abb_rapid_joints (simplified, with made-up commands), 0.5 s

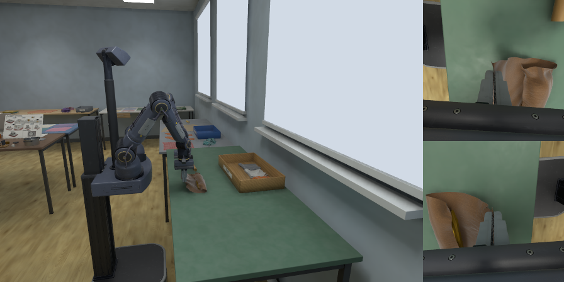R joints 2 34 12 122 -48 37 -40, 374 -160 84, 0 0 -100, -100 -1 0, 2. L joints 5 46 29 117 -61 47 -19, 383 86 73, 0 0 -100, 100 1 0, 2. Torso joints 596. Base. Camera 260 -1587 688, 19 95 -25, 98 -19 0
T_ROB_R: MoveAbsJ [2.2,34.4,12.2,122.3,-48.1,37.3,-40.2], v10, fine, tool0;
T_ROB_R: g_MoveTo 1.8;
T_ROB_L: MoveAbsJ [4.9,46.4,29.3,116.7,-60.7,47.4,-19.0], v10, fine, tool0;
T_ROB_L: g_MoveTo 2.0;
Set_torso [596.0];
Set_base [0.0,0.0,0.0];

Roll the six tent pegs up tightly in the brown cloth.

T_ROB_R: MoveAbsJ [3.7,33.2,15.7,114.9,-42.3,45.1,-47.2], v100, fine, tool0;
T_ROB_R: g_MoveTo 0.0;
T_ROB_L: MoveAbsJ [6.2,45.3,31.8,110.6,-55.5,52.8,-26.2], v80, fine, tool0;
T_ROB_L: g_MoveTo 1.6;
